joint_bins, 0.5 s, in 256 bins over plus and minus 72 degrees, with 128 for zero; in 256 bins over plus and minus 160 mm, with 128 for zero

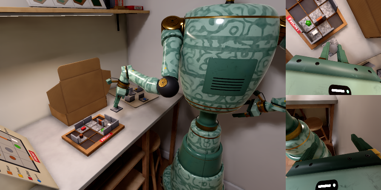R joints -61 31 -4 116 121 -28 51, 112 -198 878, 55 65 -53, 83 -48 27, 110. L joints -48 -5 60 128 50 -97 91, -41 542 935, -12 37 -92, 95 30 0, 24. Torso joints 463. Base. Camera -834 234 1411, 88 16 -45, 17 -98 -1

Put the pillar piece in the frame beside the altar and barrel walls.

128 128 128 128 128 128 128 255 126 131 153 97 144 147 89 0 128 128 128 128
